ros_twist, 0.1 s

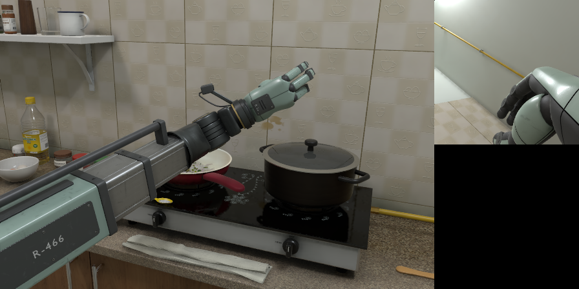R 720 230 471, 88 34 34, 21 -91 36, 18, tips 15 30 125, 24 64 125, 6 63 125, -10 40 66. Camera 231 -488 574, 37 88 -30, 92 -38 1

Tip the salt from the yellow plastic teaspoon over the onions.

twist: {linear: {x: -0.085, y: 0.197, z: 0.013}, angular: {x: -0.47, y: 0.03, z: 0.55}}
gripper: {position: 0.018}
thumb: {thumb_x: 0.000, thumb_y: 0.000, thumb_z: 0.000}
index: {index_x: 0.000, index_y: 0.000, index_z: 0.000}
middle: {middle_x: 0.000, middle_y: 0.000, middle_z: 0.000}
ring: {ring_x: 0.000, ring_y: 0.000, ring_z: 0.000}
